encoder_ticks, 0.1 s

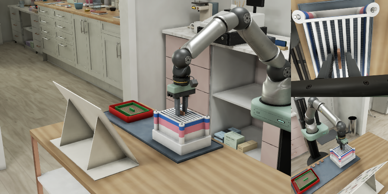R joints 6 39 12 76 -8 65 -84, 650 12 147, 0 0 -100, 100 0 0, 26. Torso joints 467. Base. Camera 1654 1273 771, -52 -79 -33, -83 56 -2
2121,2495,2187,2918,1953,2786,1097,26,467,0,0,2048

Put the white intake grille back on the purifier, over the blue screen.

2121,2491,2186,2914,1955,2794,1102,26,467,0,0,2048
